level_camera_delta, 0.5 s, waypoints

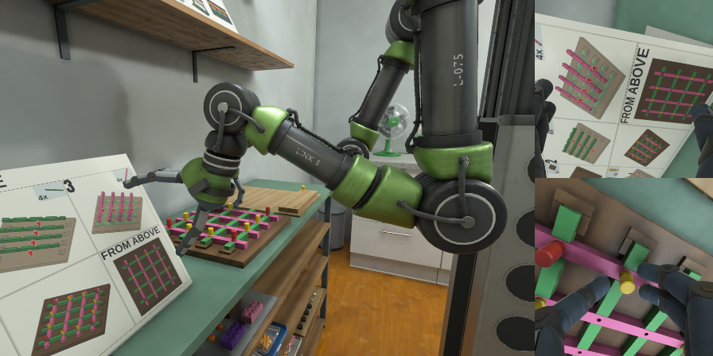R -130 282 909, 8 100 -4, 99 -7 16, 26, tips 0 -22 146, 12 21 146, -12 21 146. L -193 170 477, -81 56 17, 55 83 -12, 126, tips 0 75 145, 12 -74 147, -12 -74 147. Base. Camera 336, 0 21 98, 100 0 0

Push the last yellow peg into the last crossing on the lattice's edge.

R529476530501500501501t500500500i500501500m500500501 L500500500 B500500500
